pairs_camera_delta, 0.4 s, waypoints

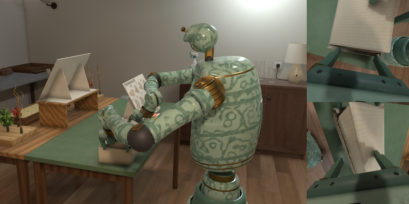R -94 162 1505, -46 83 31, -87 -49 3, 92. L -171 212 1392, 6 74 67, 98 8 -18, 99. Base. Camera 646, 2 -97 -25

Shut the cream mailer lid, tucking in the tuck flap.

R: position x=+5 y=+5 z=+0 rotation rx=-0.7 ry=+0.7 rz=-2.2 grip=-1 | L: position x=+1 y=+12 z=+3 rotation rx=-1.2 ry=+0.2 rz=-0.2 grip=+1 | base forward=+0 left=+0 turn_left=+0.0
